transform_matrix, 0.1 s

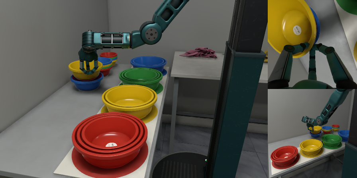R 608 10 125, 20 -29 -94, -50 79 -35, 5, tips 0 -19 153, 6 4 152, -6 3 152. Base. Camera 119 992 495, 22 -89 -40, -97 -24 -1
matrix: -0.843 -0.501 0.197 0.608 -0.538 0.790 -0.294 0.010 -0.008 -0.354 -0.935 0.125; gripper: 0.005; thumb: 0.000 -0.019 0.153; index: 0.006 0.004 0.152; middle: -0.006 0.003 0.152
base: 0.000 0.000 0.000

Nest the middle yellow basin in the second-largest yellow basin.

matrix: -0.842 -0.499 0.203 0.608 -0.539 0.784 -0.308 0.010 -0.005 -0.369 -0.930 0.146; gripper: 0.000; thumb: 0.000 -0.006 0.146; index: -0.010 -0.005 0.142; middle: 0.009 -0.005 0.142
